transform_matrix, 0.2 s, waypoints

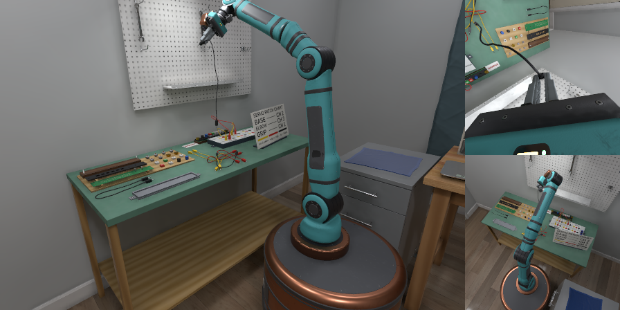R 688 119 1334, 25 65 -72, -12 76 64, 10. Base. Camera -418 1000 1252, 68 -65 -34, -70 -72 -2
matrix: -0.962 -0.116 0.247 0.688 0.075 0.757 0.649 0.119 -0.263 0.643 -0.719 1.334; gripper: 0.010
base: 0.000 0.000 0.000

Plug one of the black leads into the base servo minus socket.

matrix: -0.962 -0.116 0.247 0.687 0.075 0.757 0.649 0.119 -0.263 0.643 -0.719 1.334; gripper: 0.007
